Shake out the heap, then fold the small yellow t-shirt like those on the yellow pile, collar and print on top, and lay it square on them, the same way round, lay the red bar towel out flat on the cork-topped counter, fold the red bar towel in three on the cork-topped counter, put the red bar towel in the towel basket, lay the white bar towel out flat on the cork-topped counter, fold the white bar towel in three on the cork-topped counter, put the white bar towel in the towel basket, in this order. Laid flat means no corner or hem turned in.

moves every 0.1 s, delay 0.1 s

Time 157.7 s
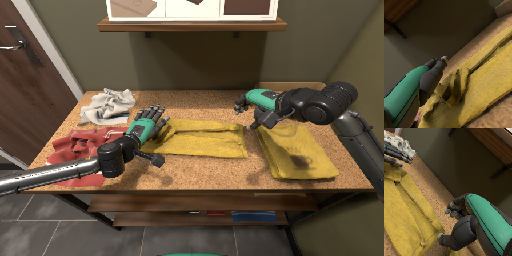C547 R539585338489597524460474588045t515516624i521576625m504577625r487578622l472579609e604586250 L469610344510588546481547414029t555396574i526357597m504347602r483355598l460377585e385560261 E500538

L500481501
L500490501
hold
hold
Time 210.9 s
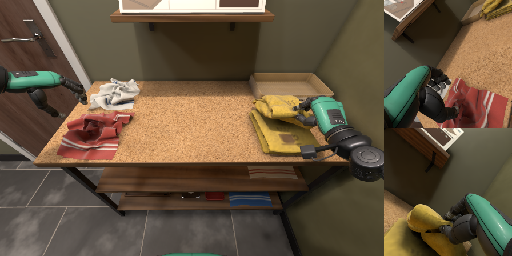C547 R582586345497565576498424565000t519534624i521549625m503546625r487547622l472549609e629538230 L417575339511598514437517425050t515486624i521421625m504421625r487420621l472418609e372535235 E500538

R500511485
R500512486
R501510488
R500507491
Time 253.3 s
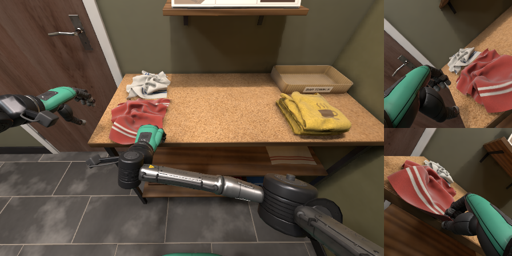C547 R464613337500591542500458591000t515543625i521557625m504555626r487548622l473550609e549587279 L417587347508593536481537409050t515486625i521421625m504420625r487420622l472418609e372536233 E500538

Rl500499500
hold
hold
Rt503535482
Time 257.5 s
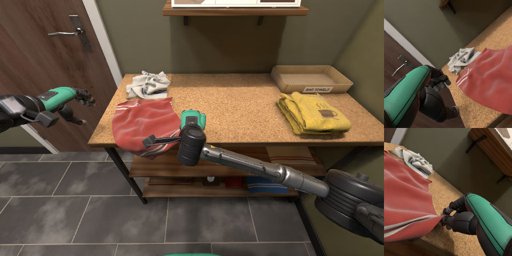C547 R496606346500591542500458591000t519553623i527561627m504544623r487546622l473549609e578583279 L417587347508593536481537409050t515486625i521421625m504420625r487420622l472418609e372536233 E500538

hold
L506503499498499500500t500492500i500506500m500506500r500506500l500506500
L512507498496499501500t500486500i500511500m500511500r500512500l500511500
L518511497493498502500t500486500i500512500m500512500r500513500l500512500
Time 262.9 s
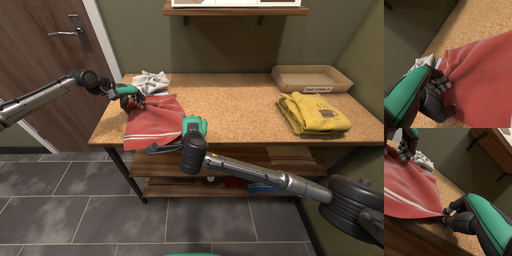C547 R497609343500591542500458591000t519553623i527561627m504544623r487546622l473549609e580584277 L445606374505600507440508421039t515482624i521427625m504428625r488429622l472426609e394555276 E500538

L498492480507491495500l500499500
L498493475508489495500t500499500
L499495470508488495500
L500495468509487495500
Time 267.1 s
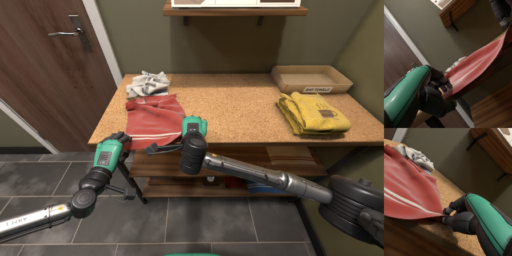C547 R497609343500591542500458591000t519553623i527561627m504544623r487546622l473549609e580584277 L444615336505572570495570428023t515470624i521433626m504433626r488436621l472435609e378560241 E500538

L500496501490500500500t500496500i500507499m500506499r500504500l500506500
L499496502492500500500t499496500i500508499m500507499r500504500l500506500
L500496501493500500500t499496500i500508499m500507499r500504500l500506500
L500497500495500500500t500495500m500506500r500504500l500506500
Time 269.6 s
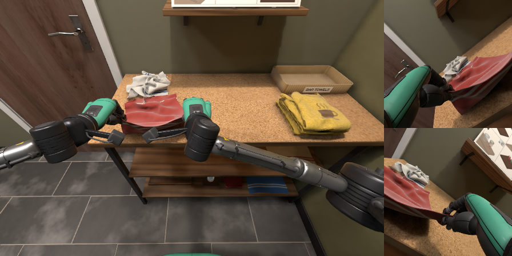C547 R499586343496588547493453588000t519553623i527561627m504544623r487546622l473549609e584576282 L446586343503588547494547412000t512455625i522448626m501449626r488453622l472451610e376548246 E500538

R512451500e505482510 L512450501
R515450500500499500500e506481510 L514451500500502500500
R516450500e506480509 L515451500
R517451500500499500500e505480508 L517452500500501500500
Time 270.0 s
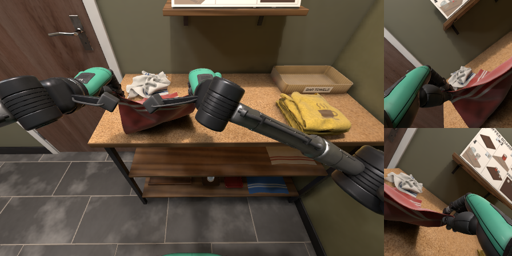C547 R504564343496588547491453588000t519553623i527561627m504544623r487546622l473549609e586568286 L451564343504588547492547412000t512455625i522448626m501449626r488453622l472451610e377546252 E500538

R519452499e506480507 L518453500
R520455499e506480507 L520455499
R523456499 L523456498e517493535
R526456498 L526456498
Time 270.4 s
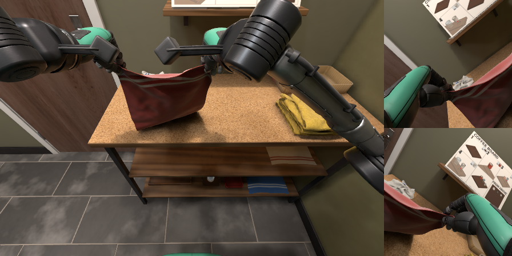C547 R511547343495588547491453588000t519553623i527561627m504544623r487546622l473549609e588561288 L458547343504588546491547412000t512455625i522448626m501449626r488453622l472451610e382546262 E500538

R528457496500500501500 L529457497500500500500
R531459495 L532459496
R533462493 L533462494
R534464491 L534465491
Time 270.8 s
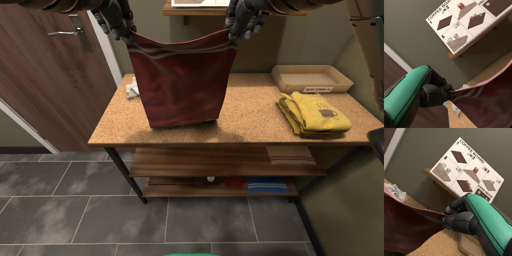C547 R525526341495588547491453588000t519553623i527561627m504544623r487546622l473549609e594552288 L472526341505588546491547412000t512455625i522448626m501449626r488453622l472451610e397538283 E500538

R534467487e522479490 L535468487e533474524
R534472484e532473481 L535472484
R529479484e531477479 L530478484
R522486486e520487484 L522486487
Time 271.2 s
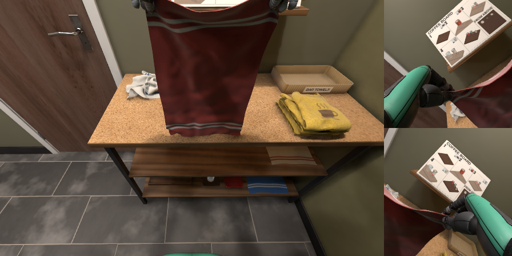C547 R538514337495588547491453588000t519553623i527561627m504544623r487546622l473549609e602544284 L485514336504588546491547412000t512455625i522448626m501449626r488453622l472451610e408529290 E500538

R511493493 L511493493
R502497498
hold
hold
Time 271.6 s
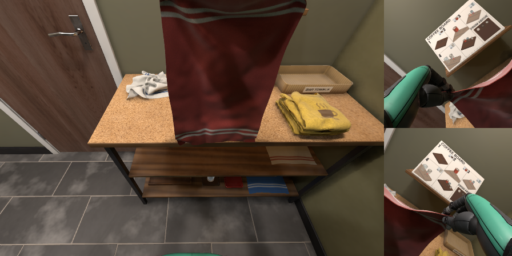C547 R544511333495588547491453588000t519553623i527561627m504544623r487546622l473549609e607541280 L491510333504588547491547412000t512455625i522448626m501449626r488453622l472451610e414525293 E500538

R500500500500499500500
hold
hold
hold
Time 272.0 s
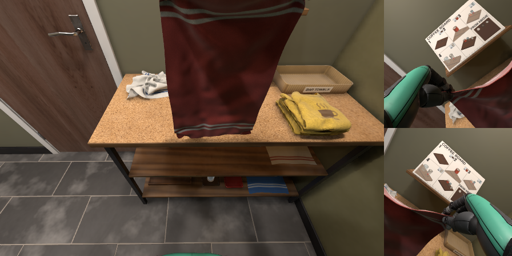C547 R544511333495588547490453588000t519553623i527561627m504544623r487546622l473549609e607541280 L491511333504588547491547412000t512455625i522448626m501449626r488453622l472451610e414525293 E500538

hold
hold
hold
hold
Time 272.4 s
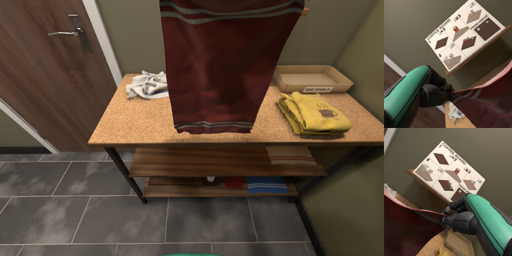C547 R544511333495588547490453588000t519553623i527561627m504544623r487546622l473549609e607541280 L491511333504588547491547412000t512455625i522448626m501449626r488453622l472451610e414525293 E500538

hold
hold
hold
hold
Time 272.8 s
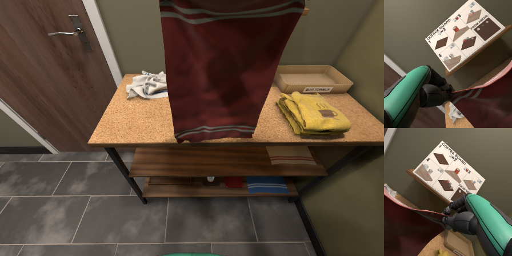C547 R544511333495588547490453588000t519553623i527561627m504544623r487546622l473549609e607541280 L491511333504588547491547412000t512455625i522448626m501449626r488453622l472451610e414525293 E500538

hold
hold
hold
hold
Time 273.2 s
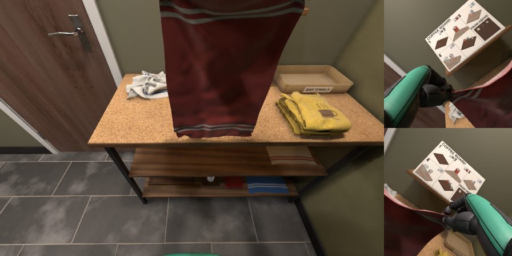C547 R544511333495588547490453588000t519553623i527561627m504544623r487546622l473549609e607541280 L491511333504588547491547412000t512455625i522448626m501449626r488453622l472451610e414525293 E500538

hold
hold
hold
hold
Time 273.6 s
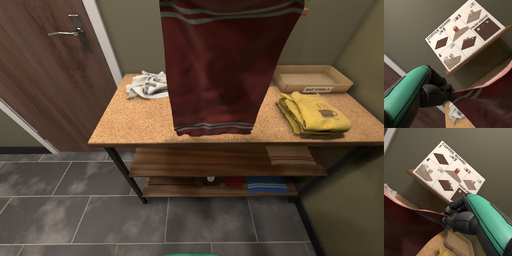C547 R544511333495588547490453588000t519553623i527561627m504544623r487546622l473549609e607541280 L491511333504588547491547412000t512455625i522448626m501449626r488453622l472451610e414525293 E500538

hold
hold
hold
hold
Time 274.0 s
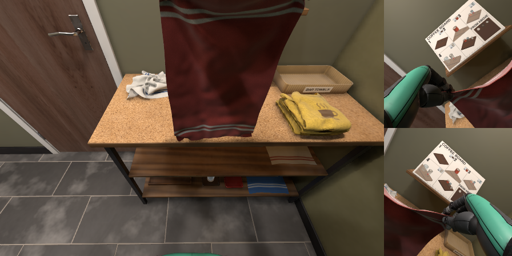C547 R544511333495588547490453588000t519553623i527561627m504544623r487546622l473549609e607541280 L491511333504588547491547412000t512455625i522448626m501449626r488453622l472451610e414525293 E500538

hold
hold
hold
hold
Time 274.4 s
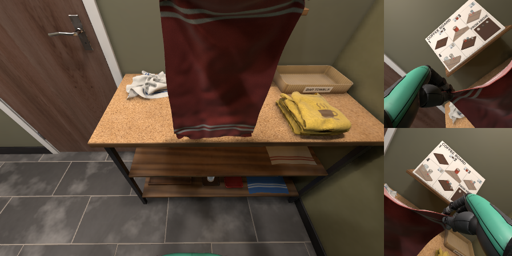C547 R544511333495588547490453588000t519553623i527561627m504544623r487546622l473549609e607541280 L491511333504588547491547412000t512455625i522448626m501449626r488453622l472451610e414525293 E500538

hold
hold
hold
hold
hold
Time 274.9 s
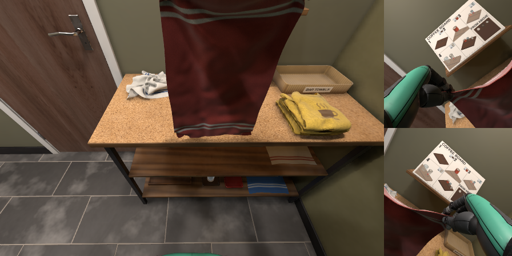C547 R544511333495588547490453588000t519553623i527561627m504544623r487546622l473549609e607541280 L491511333504588547491547412000t512455625i522448626m501449626r488453622l472451610e414525293 E500538

hold
hold
hold
hold
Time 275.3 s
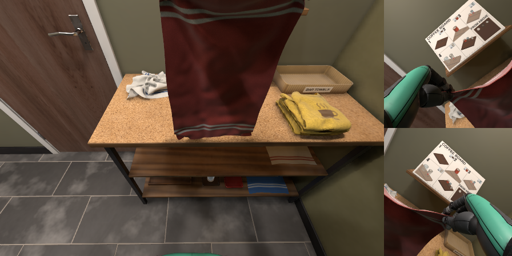C547 R544511333495588547490453588000t519553623i527561627m504544623r487546622l473549609e607541280 L491511333504588547491547412000t512455625i522448626m501449626r488453622l472451610e414525293 E500538

hold
R500502494499500500500e506495495 L500503495499501500500e495497496
R500507489498500500500e510493490 L500507489497501500500e491492493
R500513486496500500500e510496489 L500512485496500500500e491490493
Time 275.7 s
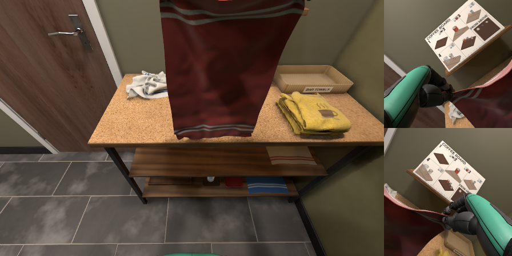C547 R544511332495589546490454588000t519553623i527561627m504544623r487546622l473549609e608540279 L491511332505589546491546412000t512455625i522448626m501449626r488453622l472451610e413525292 E500538

R500519486495500499500e511498487 L501518485495500500500e490492493
R500525492494500499500e512500485 L501526492494500501500e489493493
R500530498493500500500e510504487 L500531499493500501500e490500494
R500538502492500499500 L500538502492500500500e494511498
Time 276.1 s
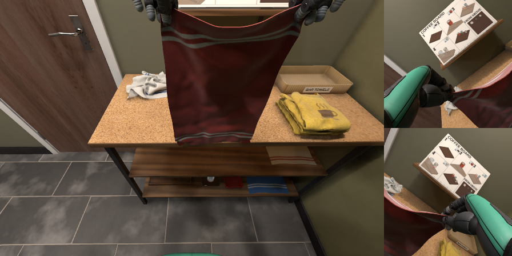C547 R544521327496592539490461592000t519554622i527561627m505542622r487546622l473549609e615541272 L491522327504592539490539408000t512455625i522448626m501449626r488453622l472451610e408522289 E500538

R500543503492500499500 L500543503492500500500
R500545504493500499500 L500545503493500501500
R500547503493500499500 L500547503493500501500
R500545504493500500500 L500545505493500501500
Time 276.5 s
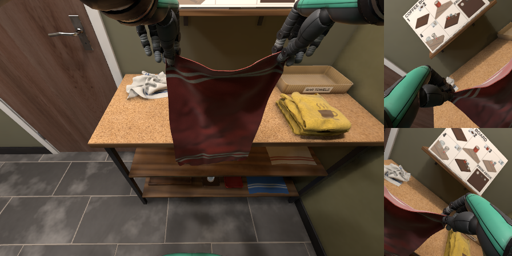C547 R544541328497596528489472595000t519554622i527561627m505542622r487546622l473549609e618547266 L491541328503596528490528405000t512455625i522448626m501449626r488453622l472451610e406531289 E500538

R500543507494501500500 L500543507494500501500e496517498
R500542512495500499500 L499543511495500501500e497517498
R500541516495500499500 L499542515495500500500e497517498
R500540519495500499500 L499540519495500500500e500521499
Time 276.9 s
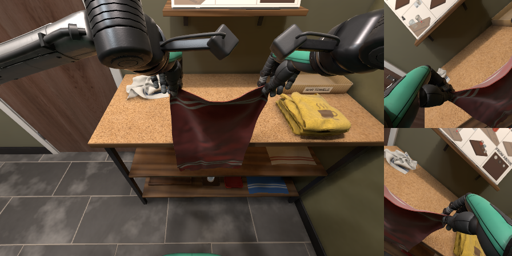C547 R544560331498598519489481598000t519554622i527561627m505542622r487546622l473549609e618552263 L491560331502598519490519402000t512455625i522448626m501449626r488453622l472451610e404539288 E500538

R500538521496500500500 L499537522496500501500e504521500
R500535522497500500500e492516503 L500535523497500501500e504517500
R501532524 L500532523e503513500
R500530526499500500500 L499530526499500500500e504511501
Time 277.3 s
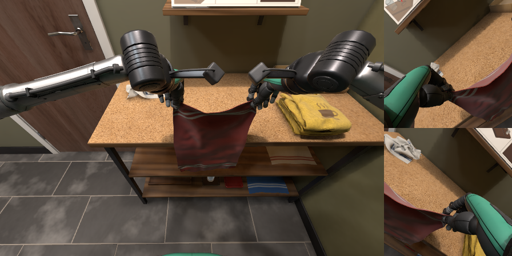C547 R544576341498599513489487599000t519554622i527561627m505542622r487546622l473549609e615559265 L491576341501599513490513401000t512455625i522448626m501449626r488453622l472451610e406546288 E500538

R500528529498500500500 L499529528499500500500
R500525531 L500525530499500500500
R500523531 L500523531
R501519531500501500500 L500519531
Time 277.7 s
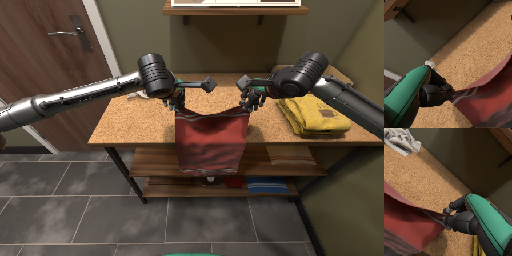C547 R544588353498599510489490599000t519554622i527561627m505542622r487546622l473549609e609564269 L491588353501599510489510401000t512454625i522448626m501449626r488453622l472451610e410550290 E500538

R501517530 L499517530
R500515530 L499515530
R500513530 L499514530e514501506
R500511530501500500500 L500512530
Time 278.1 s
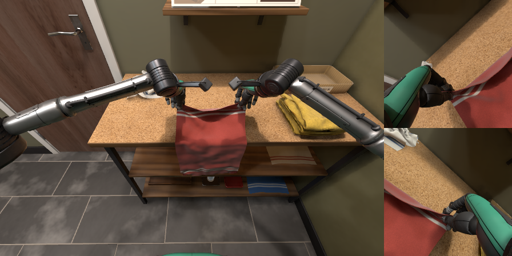C547 R544596367499600509490490599000t518554622i527561627m505542622r487546622l473549609e602567275 L491596367501600510489510401000t512454625i522448626m501449626r488453622l472451610e415553292 E500538

R500509529 L500509529
R500506524 L500506523
R500502518 L500502517
R500500509 L500500509
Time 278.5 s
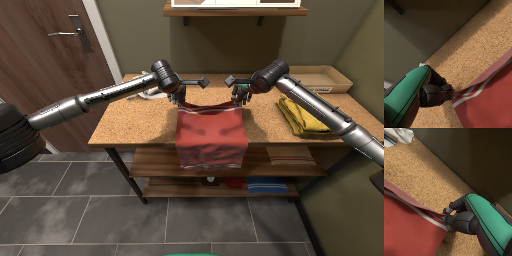C547 R544600377499600509489490599000t518554622i527561627m505542622r487546622l473549609e597567279 L491600377501600510489510401000t512454625i522448626m501449626r488453622l472451610e420554294 E500538

hold
hold
hold
hold
